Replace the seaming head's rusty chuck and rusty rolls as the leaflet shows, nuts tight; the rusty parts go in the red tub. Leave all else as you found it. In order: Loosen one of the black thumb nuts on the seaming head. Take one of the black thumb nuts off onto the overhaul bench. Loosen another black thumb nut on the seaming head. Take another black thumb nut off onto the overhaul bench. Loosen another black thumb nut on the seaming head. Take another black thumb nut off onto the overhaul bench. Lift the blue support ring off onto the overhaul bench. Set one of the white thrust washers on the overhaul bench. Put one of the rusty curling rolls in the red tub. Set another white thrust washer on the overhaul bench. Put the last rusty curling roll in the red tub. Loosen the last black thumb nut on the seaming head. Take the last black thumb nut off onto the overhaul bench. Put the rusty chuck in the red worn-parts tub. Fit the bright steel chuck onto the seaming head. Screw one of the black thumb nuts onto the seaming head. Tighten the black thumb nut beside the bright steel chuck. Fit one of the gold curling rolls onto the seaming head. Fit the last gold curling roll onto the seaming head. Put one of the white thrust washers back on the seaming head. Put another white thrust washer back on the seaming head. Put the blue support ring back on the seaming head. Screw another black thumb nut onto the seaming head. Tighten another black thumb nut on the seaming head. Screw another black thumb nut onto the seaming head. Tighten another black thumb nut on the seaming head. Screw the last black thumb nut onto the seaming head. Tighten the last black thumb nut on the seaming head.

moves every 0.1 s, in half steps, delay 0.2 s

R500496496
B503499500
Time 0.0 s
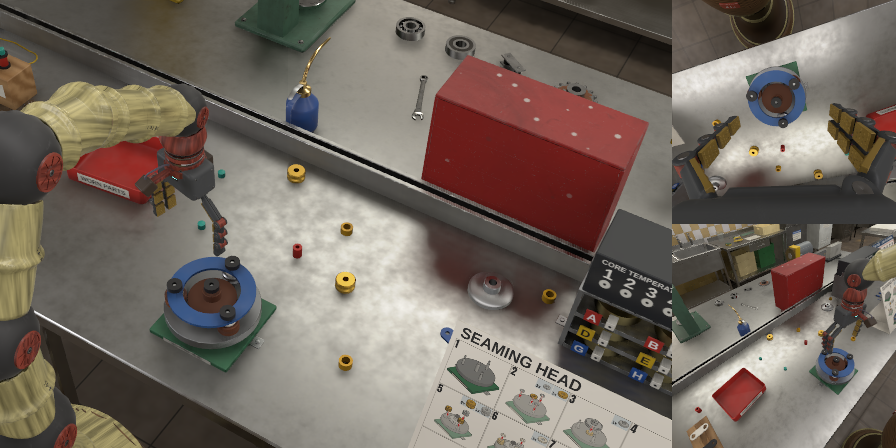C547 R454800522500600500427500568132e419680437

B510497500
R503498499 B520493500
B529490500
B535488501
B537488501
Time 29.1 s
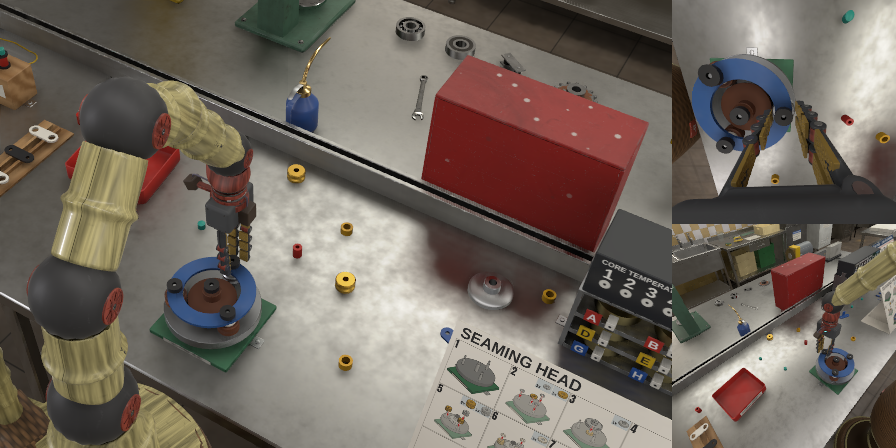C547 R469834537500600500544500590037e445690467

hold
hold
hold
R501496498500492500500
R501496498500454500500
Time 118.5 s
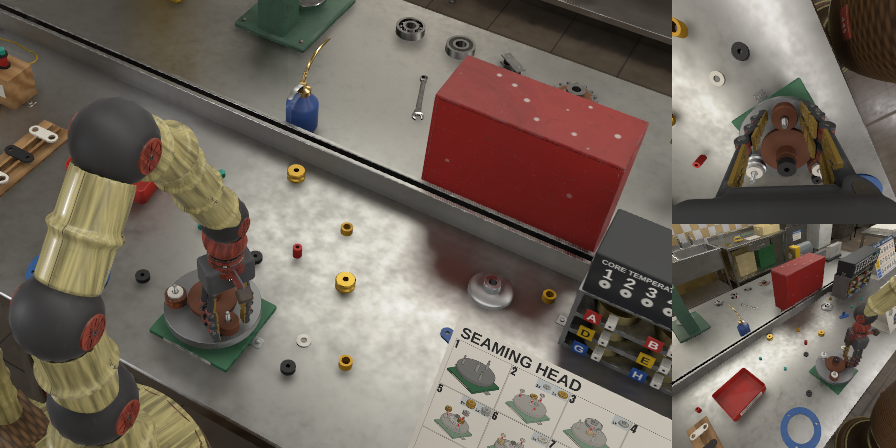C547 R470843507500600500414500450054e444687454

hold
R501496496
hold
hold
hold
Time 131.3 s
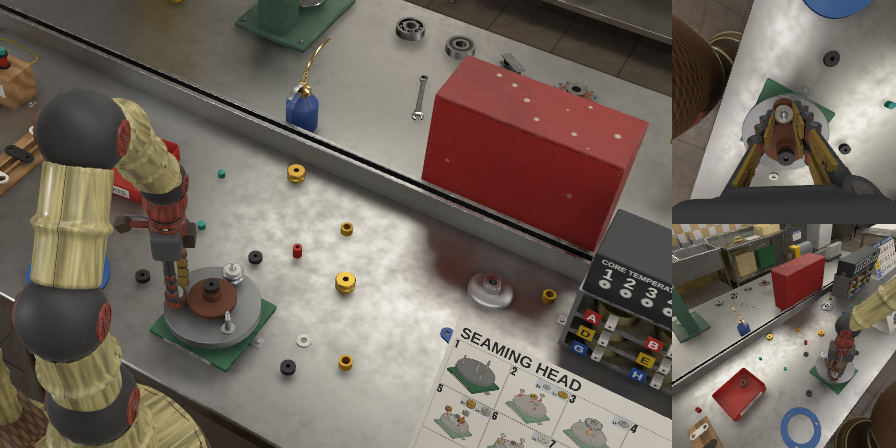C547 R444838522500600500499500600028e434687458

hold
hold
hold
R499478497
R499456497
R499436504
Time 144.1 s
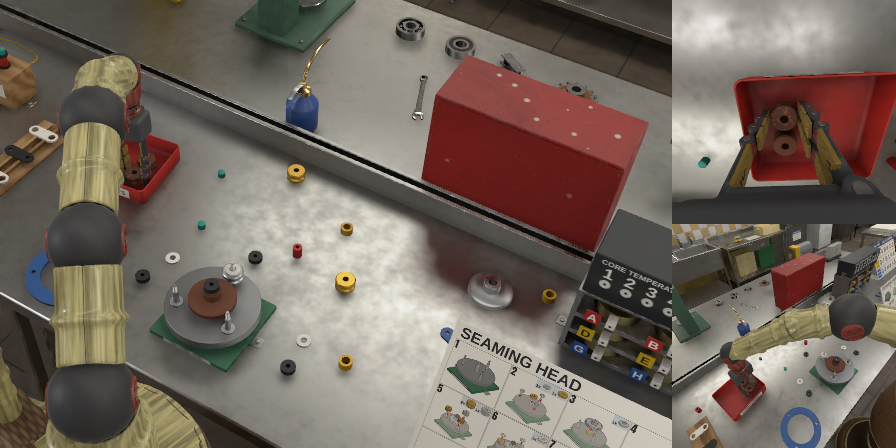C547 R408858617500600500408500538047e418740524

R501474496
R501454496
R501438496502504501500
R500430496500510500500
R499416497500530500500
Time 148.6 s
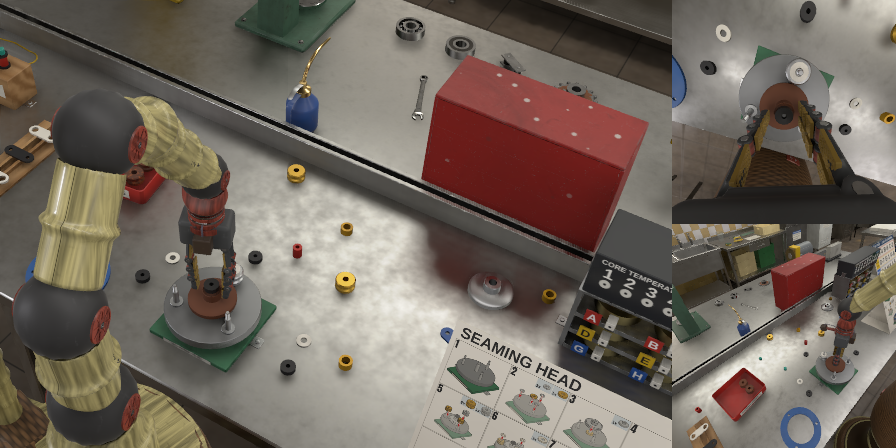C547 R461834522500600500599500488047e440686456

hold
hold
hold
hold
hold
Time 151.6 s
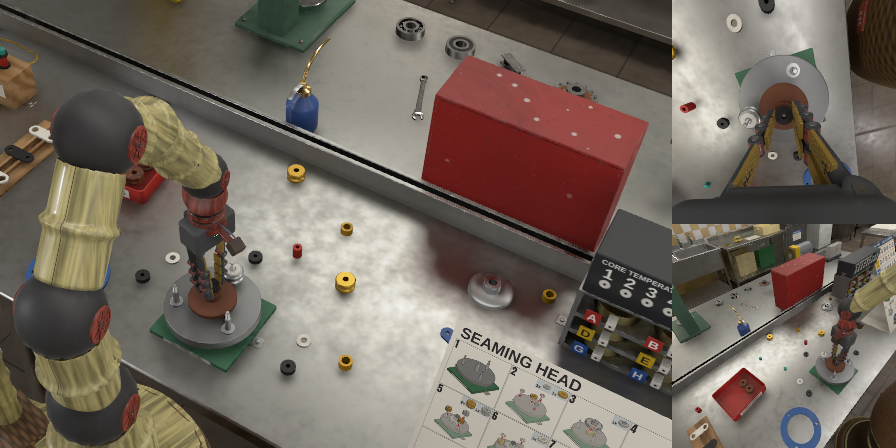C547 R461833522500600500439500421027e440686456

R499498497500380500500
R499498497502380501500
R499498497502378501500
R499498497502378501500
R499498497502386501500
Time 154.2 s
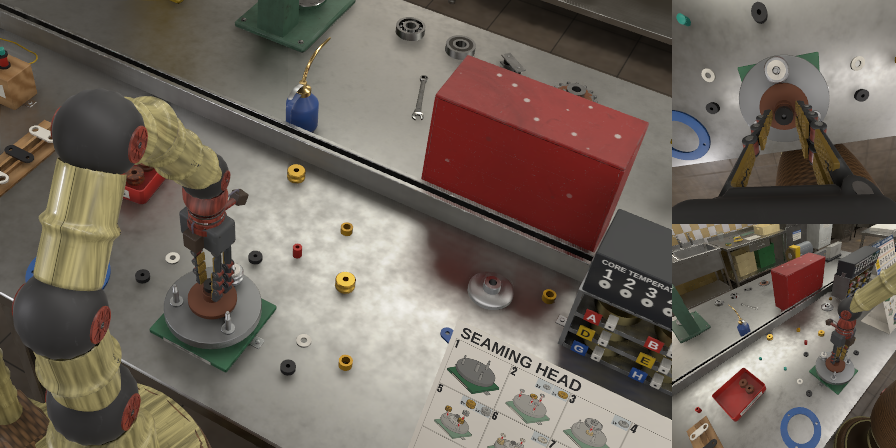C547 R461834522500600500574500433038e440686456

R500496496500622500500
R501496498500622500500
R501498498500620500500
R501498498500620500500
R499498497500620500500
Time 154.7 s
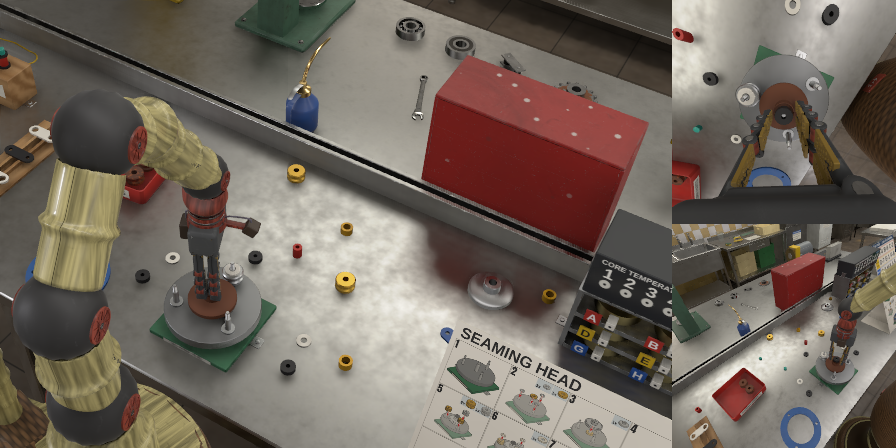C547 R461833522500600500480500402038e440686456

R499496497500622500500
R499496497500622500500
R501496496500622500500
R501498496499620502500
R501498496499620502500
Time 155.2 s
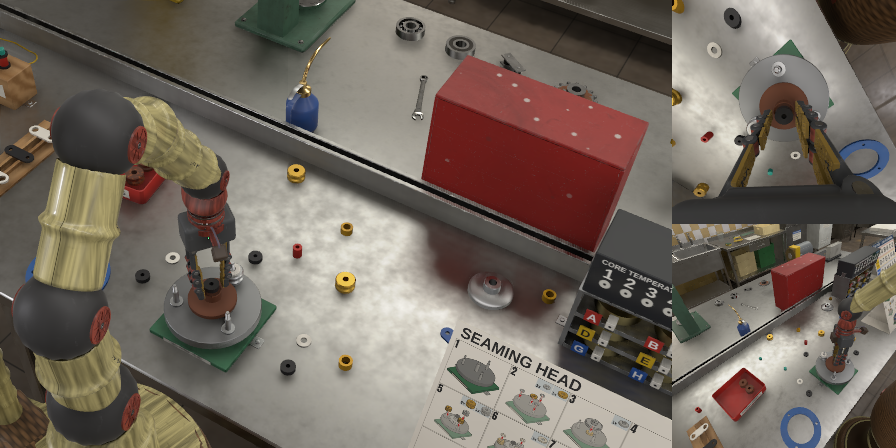C547 R461833522500600500405500469038e439686456

R499496497500620500500
R499496497500622500500
R499496497500622500500
R501498496500620500500
R501496498500620500500
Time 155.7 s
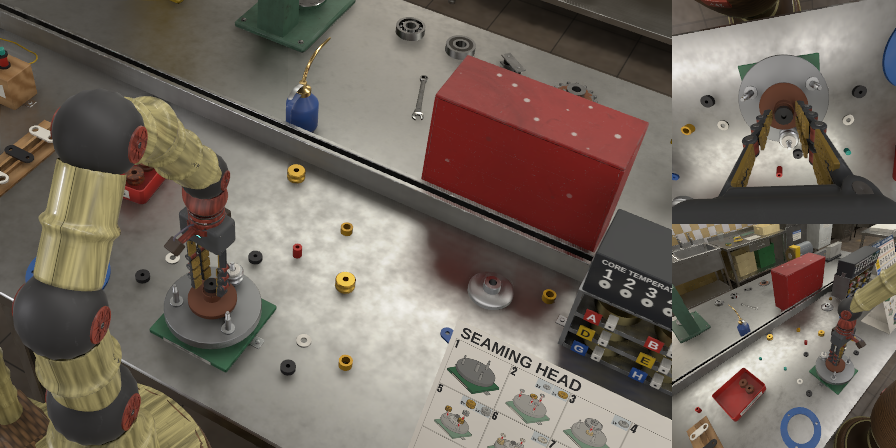C547 R461834522500600500433500574038e440686456

R499496497500620500500
R499496497500622500500
R500498496500614500500
R500498496500574500500
R500498496500530500500
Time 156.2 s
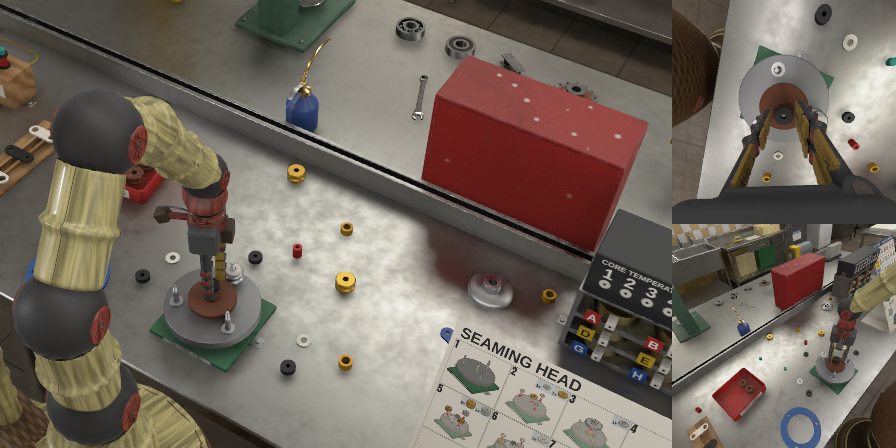C547 R461834522500600500529500596038e440686456

R501496498
hold
hold
R499498497500500500482
hold
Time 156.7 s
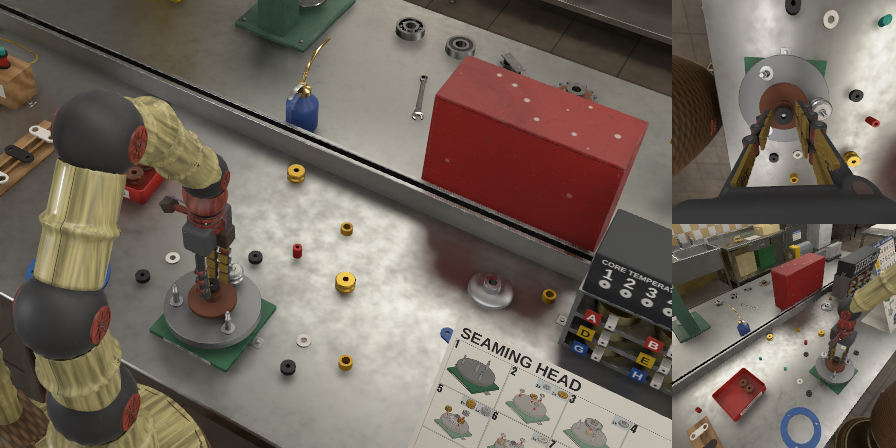C547 R461834522500600500541500591038e440686456

hold
hold
R501496496
hold
hold
hold
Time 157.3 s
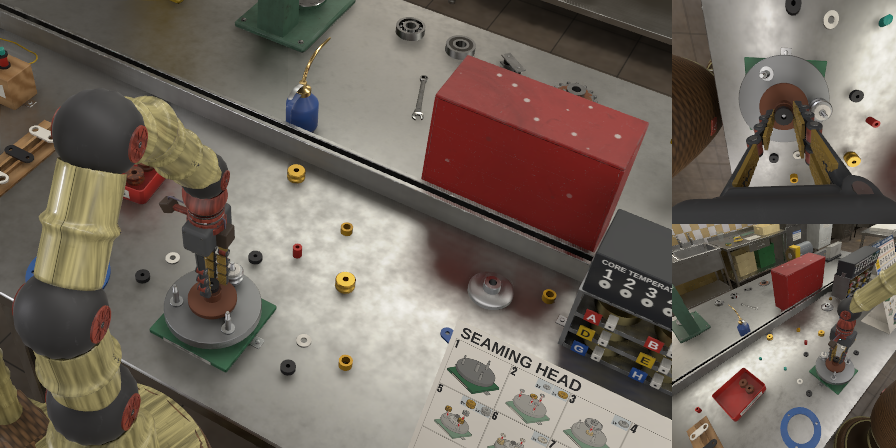C547 R461834522500600500541500591028e440686456

R501496498502500501491
hold
R501496498500476500500
R501496498501432498500
R501496498503394499500
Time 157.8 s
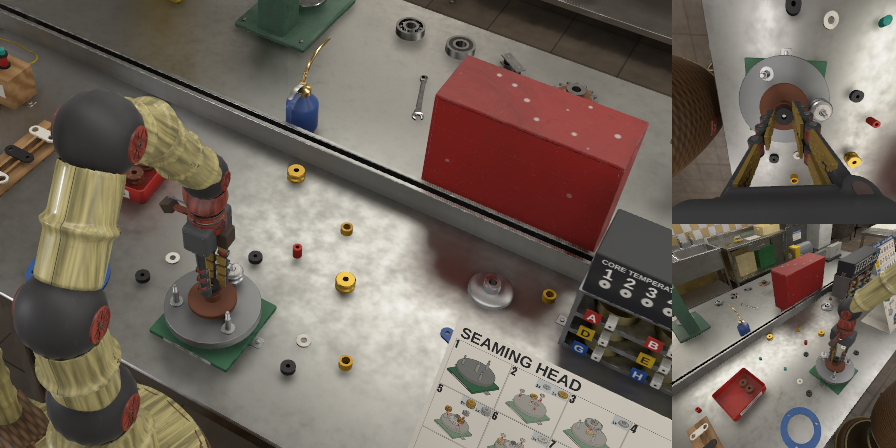C547 R461834522500600500541500591027e440686456

R501496498502380501500
R501496498502378501500
R501496498502380501500
R501496498502378501500
R501496498502378501500
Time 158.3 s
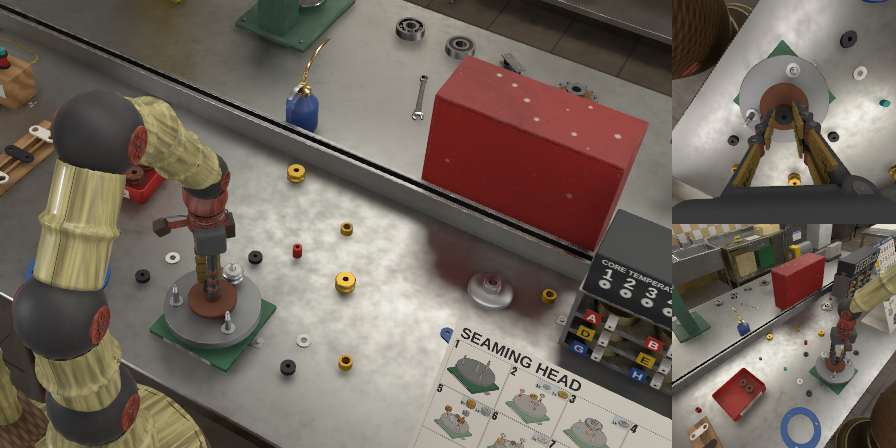C547 R461834522500600500462500592027e440686456

R501496498502378501500
R501496498502380501500
R501496498502380501500
R501496498502380501500
R501496498500378500500
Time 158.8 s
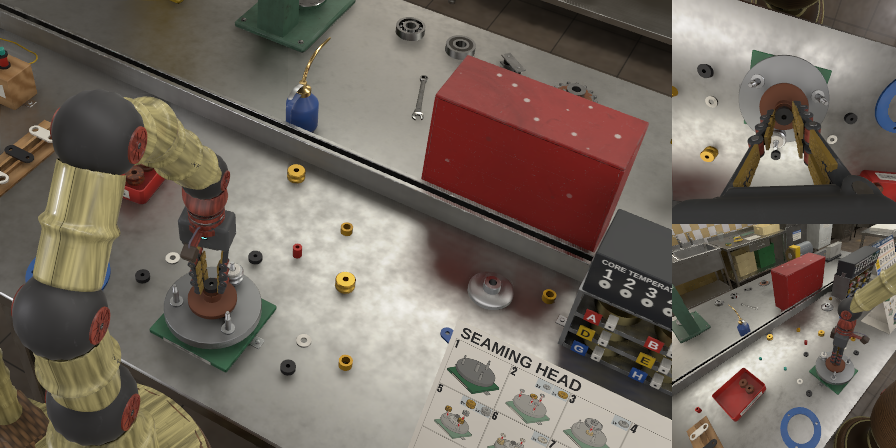C547 R461834522500600500401500513027e440686456

R499496497500378500500
R499496497500378500500
R499496497500380500500
R499496497500380500500
R499496497502378501500
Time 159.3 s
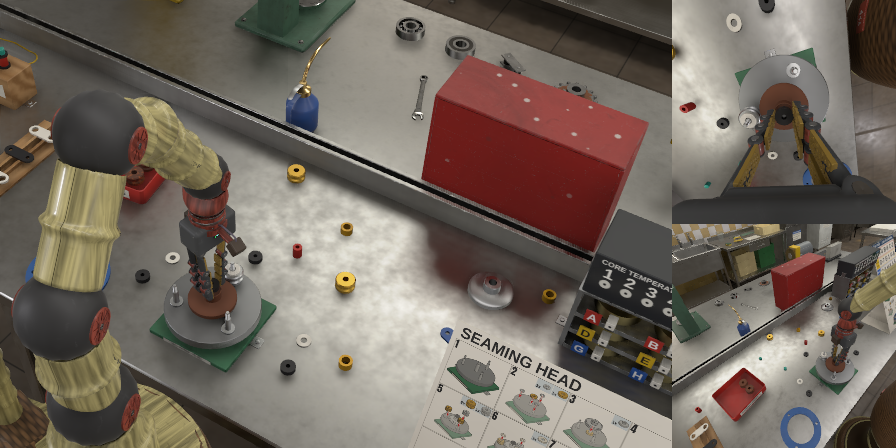C547 R461834522500600500448500415027e440686456

R499496497502378501500
R499498497500378500500
R499498497502380501500
R500498496502380501500
R500498496502404501500
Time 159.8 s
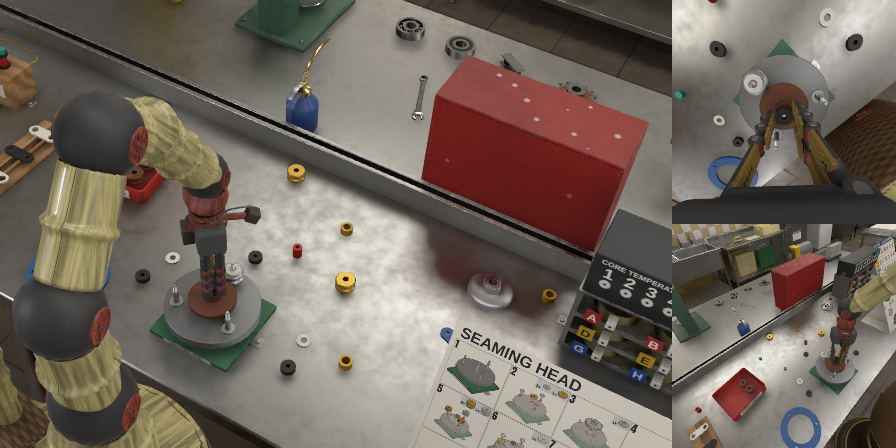C547 R461833522500600500548500412027e440686456

R500498496502448501500
hold
R500498496500498500500
hold
hold
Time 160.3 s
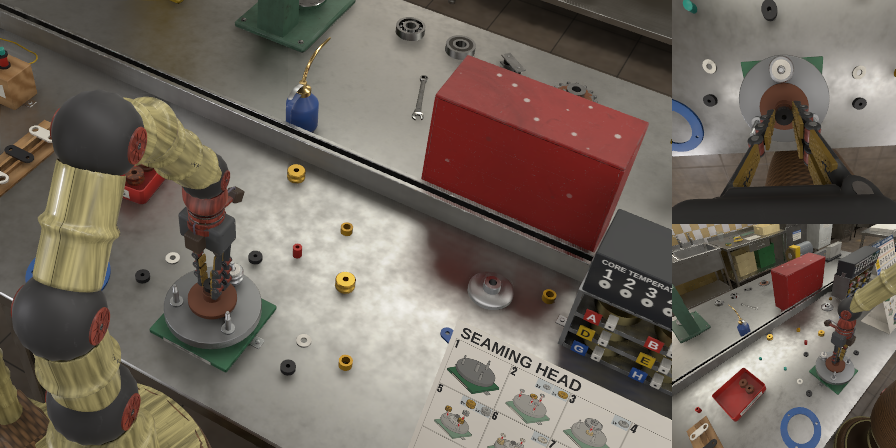C547 R461833522500600500586500449027e439686456

R500498496500500500510
hold
hold
hold
hold
R501496498
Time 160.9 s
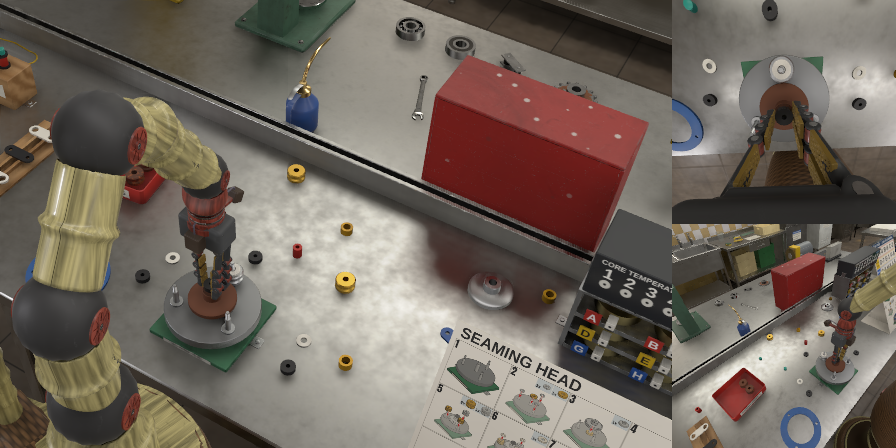C547 R461834521500600500586500449032e439686455

R500496500500508500500
R501496498500548500500
R501496498500590500500
R501496496500616500500
R499496497500620500500
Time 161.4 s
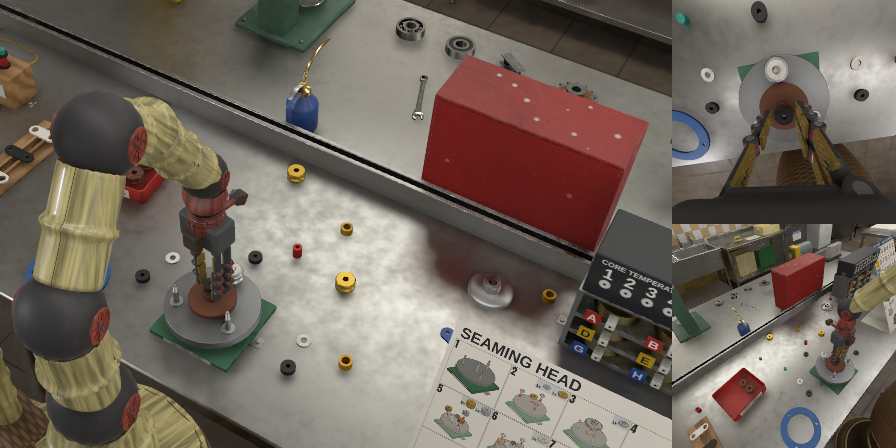C547 R461834522500600500567500426037e440686456

R499498497500620500500
R499498497500620500500
R501498496500622500500
R501496496500622500500
R501496498500622500500
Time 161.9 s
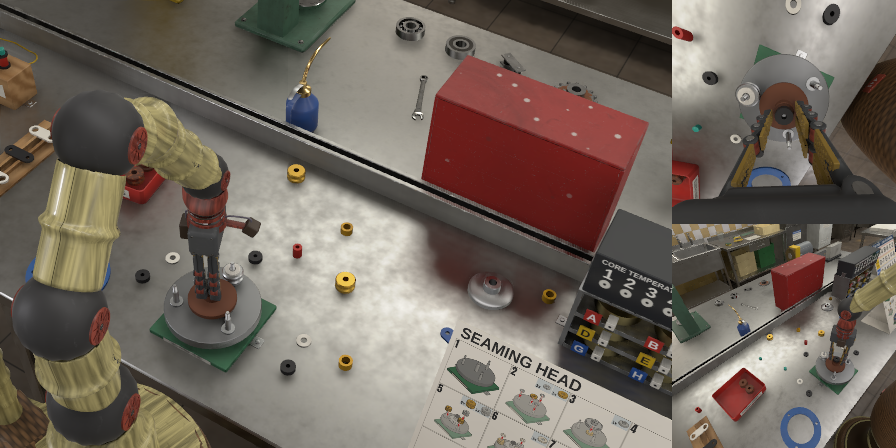C547 R461834522500600500470500405037e440686456

R499496497500620500500
R499498497500620500500
R499498497500620500500
R501496498500622500500
R501496496500622500500
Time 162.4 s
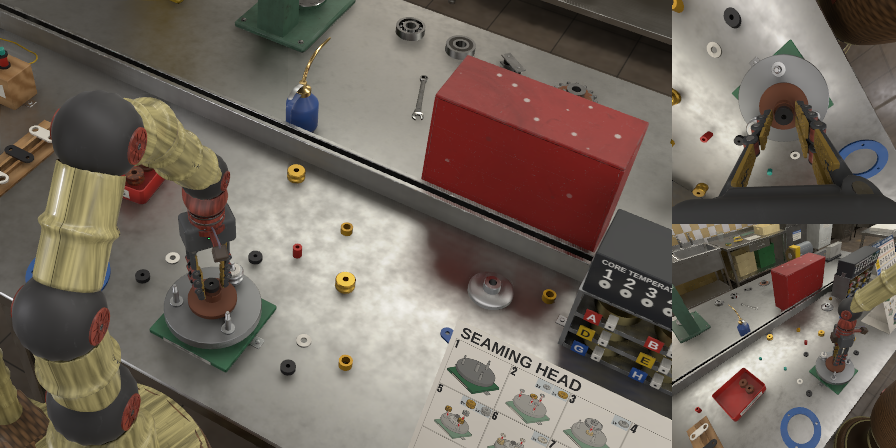C547 R461834522500600500402500478037e439686455

R501496496500622500500
R500498496499620502500
R499496497499620502500
R501496498500620500500
R501496498500622500500
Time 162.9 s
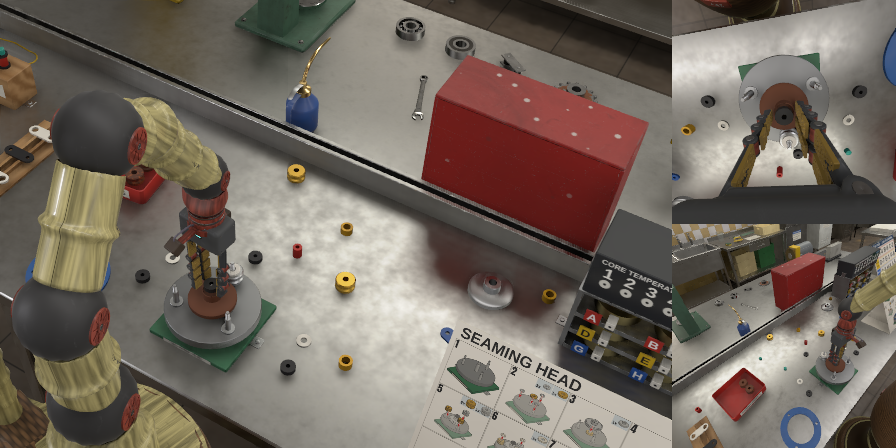C547 R461834522500600500432500574037e440686456

R499498497500622500500
R500498496500620500500
R500498496500612500500
R500496496500574500500
R499496497500532500500
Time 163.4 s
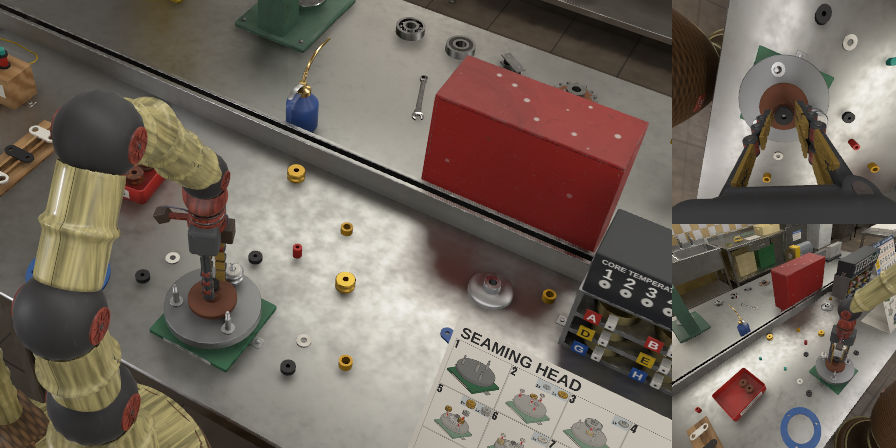C547 R461834522500600500519500598037e440686456

hold
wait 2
R501496498500500500482
hold
hold
R500498496
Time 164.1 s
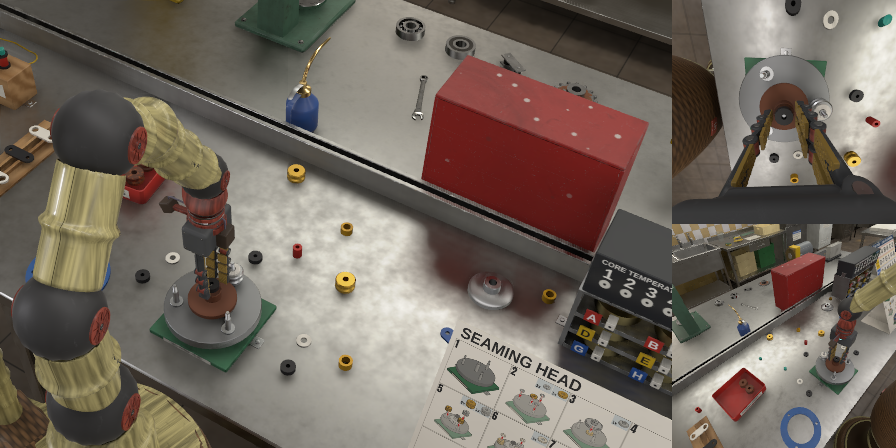C547 R461834522500600500542500591037e440686456

hold
hold
hold
hold
hold
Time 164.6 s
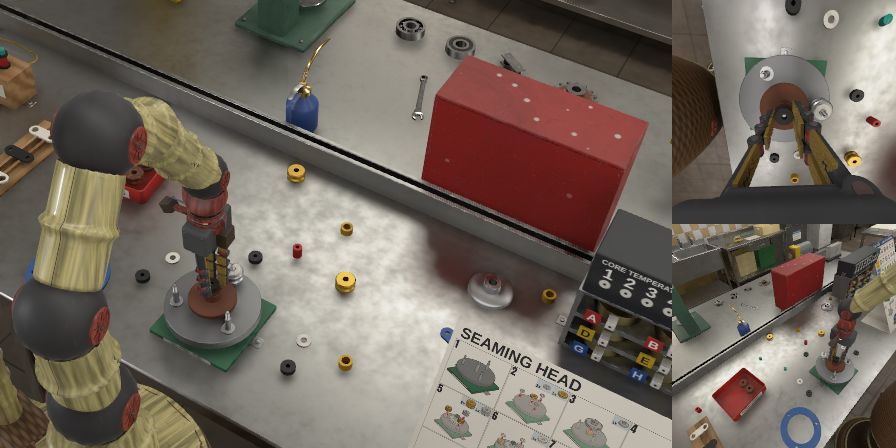C547 R461834522500600500542500591028e440686456

hold
R501496498502474501500
R501496498502430501500
R501496498502394501500
R501496498502380501500
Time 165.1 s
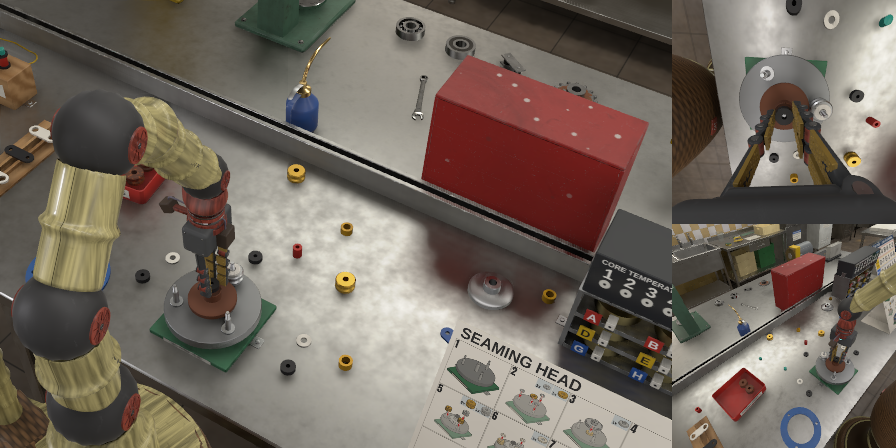C547 R461834522500600500531500595027e440686456

R501496498502380501500
R501496498502380501500
R499496497502380501500
R499496497502378501500
R499496497502378501500
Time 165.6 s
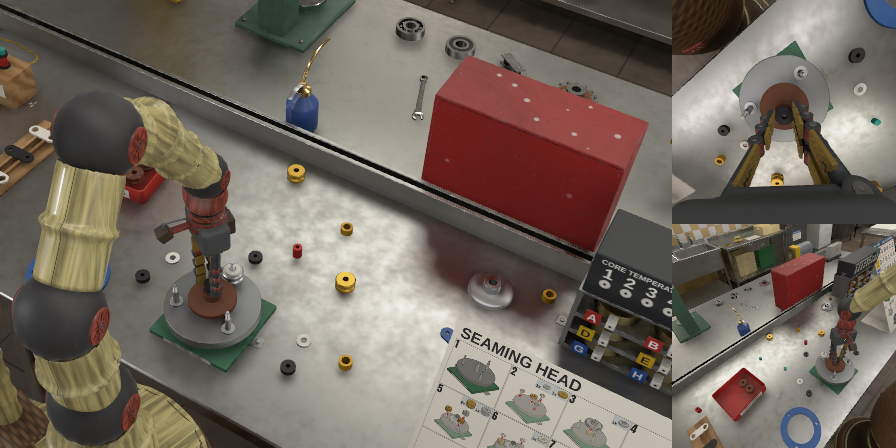C547 R461834522500600500435500576027e440686456

R499498497502378501500
R499498497502380501500
R499498497500380500500
R499498497500378500500
R499498497500378500500
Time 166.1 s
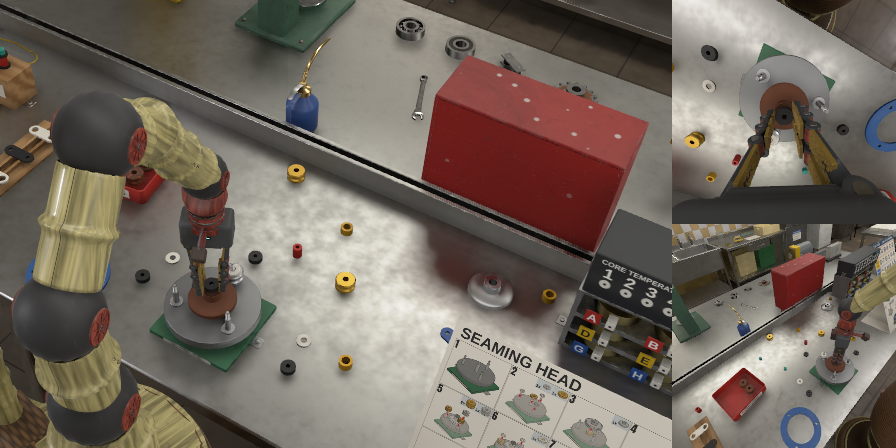C547 R461833522500600500402500482027e439686455

R499498497500378500500
R499498497500380500500
R500498496500380500500
R500498496500378500500
R500498496500378500500
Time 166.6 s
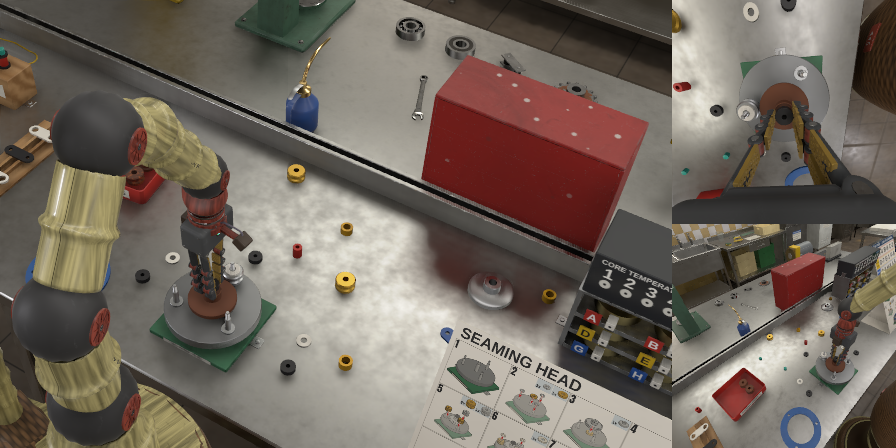C547 R461833522500600500466500406027e439686455

R500498496500378500500
R500498496500380500500
R501498496500378500500
R501498496500404500500
R501498496500448500500
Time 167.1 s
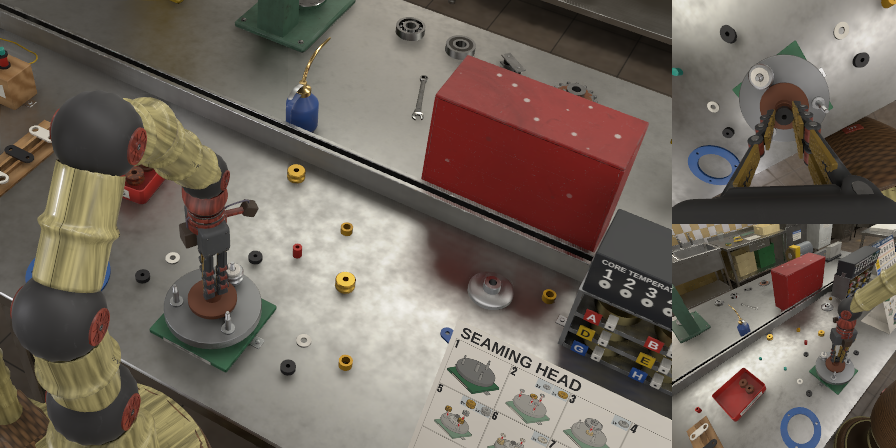C547 R461833522500600500565500424027e439686455

hold
hold
hold
R501498496500500500510
hold
hold
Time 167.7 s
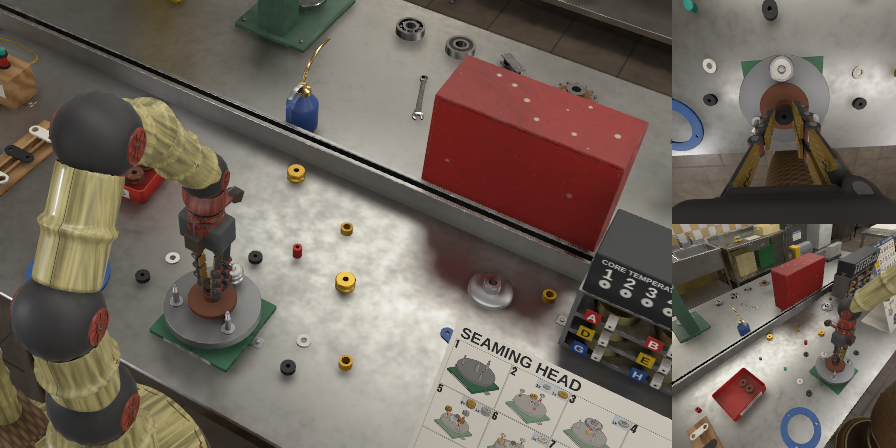C547 R461833522500600500586500449027e439686455

hold
hold
hold
R499496497500526500500
R499496497500570500500
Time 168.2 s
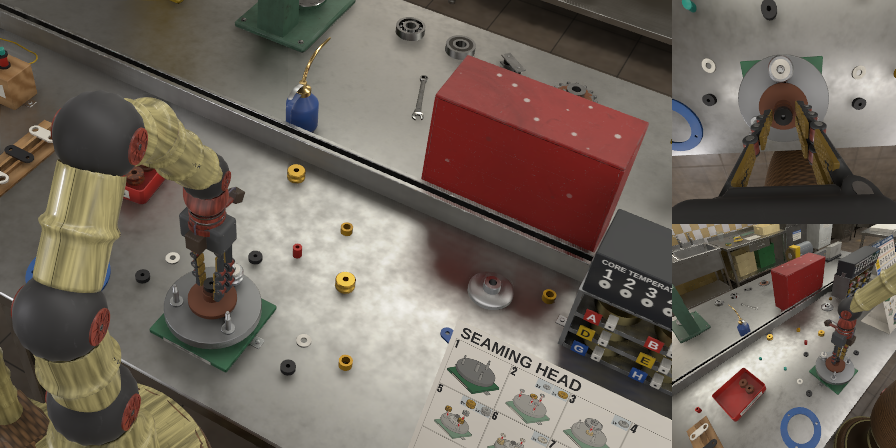C547 R461834522500600500586500449037e440686455

R499498497500606500500
R501498498500620500500
R501498498500620500500
R501496498500620500500
R500496496500620500500
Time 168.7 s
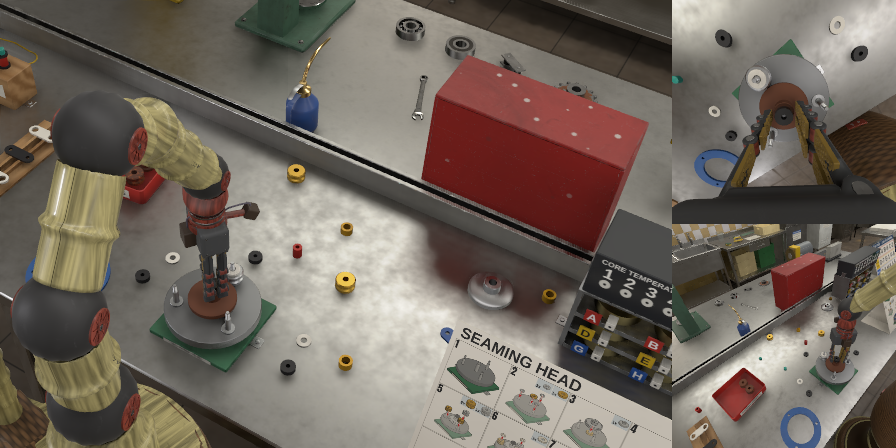C547 R461834522500600500522500402037e440686456

R500496496500622500500
R499496497500622500500
R501498498500622500500
R501498498500620500500
R501498496500620500500
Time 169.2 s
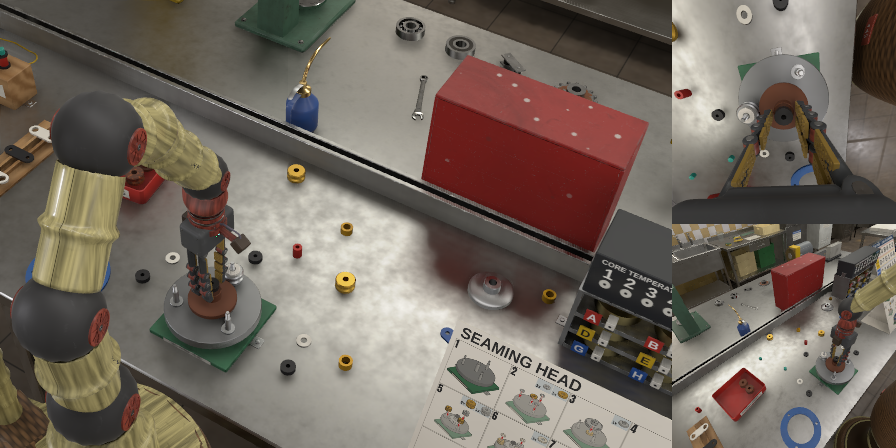C547 R461833522500600500426500433037e439686455

R499496497500620500500
R499496497499622502500
R499496497499622502500
R501496496500622500500
R501496496500620500500
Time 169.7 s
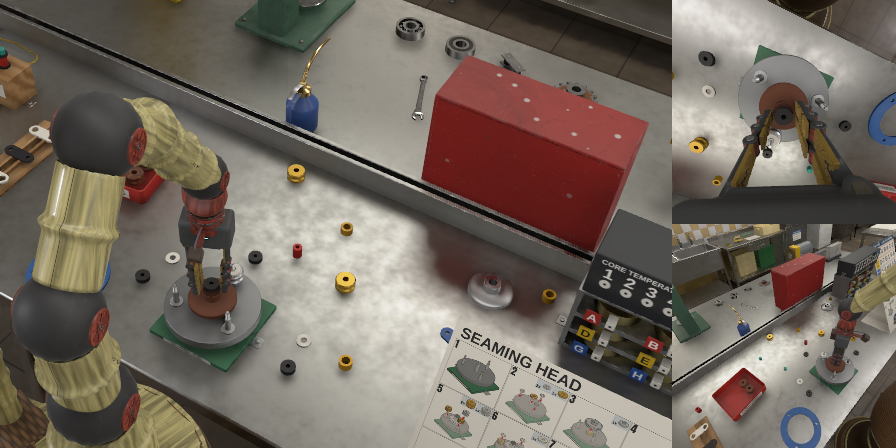C547 R461834522500600500405500530037e440686455

R499498497500620500500
R499498497500620500500
R501498498500622500500
R501496496500622500500
R500496496499622502500
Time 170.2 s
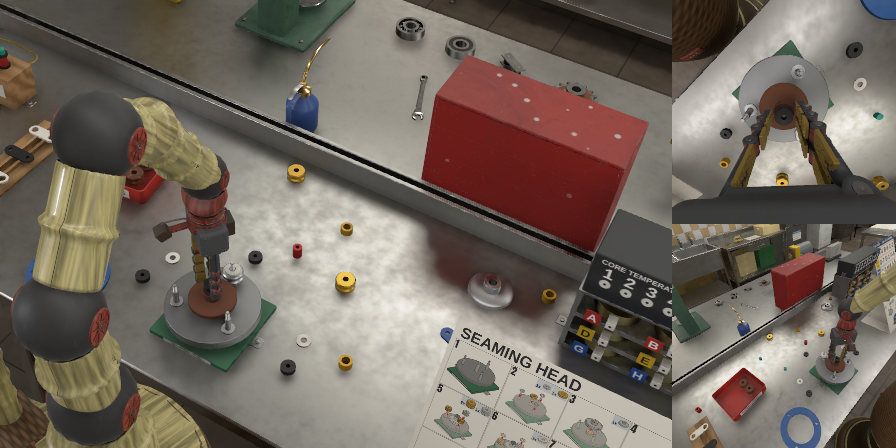C547 R461834522500600500478500598037e439686456

R499496497500596500500
R499496497500550500500
R499498497500514500500
hold
hold
